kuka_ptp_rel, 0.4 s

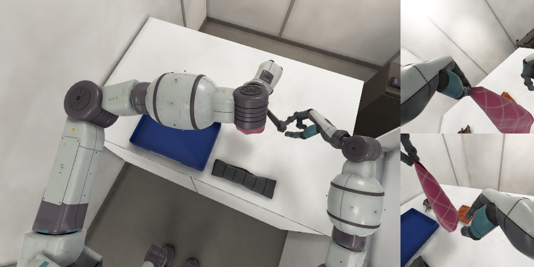R joints 83 42 -33 82 92 -72 15, 847 -215 1018, -22 63 -74, 94 34 1, 13, tips 22 34 154, 23 81 155, 9 54 93. L joints 129 21 -81 96 42 -90 63, 853 -50 1205, 35 18 -92, -94 8 -34, 0, tips 21 -50 154, 26 -68 156, 9 -56 78. Torso joints 405. Base. Camera 404 -83 1847, 30 20 -93, 45 -89 -4

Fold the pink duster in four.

R: GRIP(13.0)
